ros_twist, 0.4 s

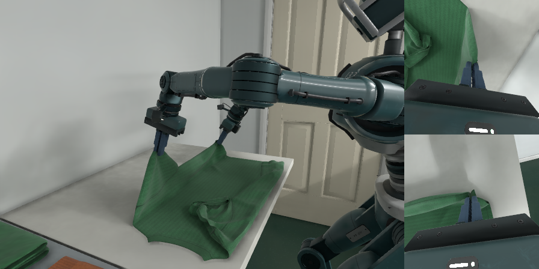R 610 -186 893, 49 0 -87, 1 -100 0, 3. L 612 284 983, 29 1 -96, 96 1 29, 4. Base. Camera 149 914 1226, 44 -87 -24, -89 -45 -1

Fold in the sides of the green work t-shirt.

right_twist: {linear: {x: 0.027, y: -0.001, z: -0.002}, angular: {x: 0.00, y: 0.00, z: 0.00}}
right_gripper: {position: 0.000}
left_twist: {linear: {x: 0.027, y: 0.000, z: 0.001}, angular: {x: 0.00, y: 0.00, z: 0.00}}
left_gripper: {position: 0.006}
cmd_vel: {linear: {x: -0.031, y: 0.000}, angular: {z: 0.000}}
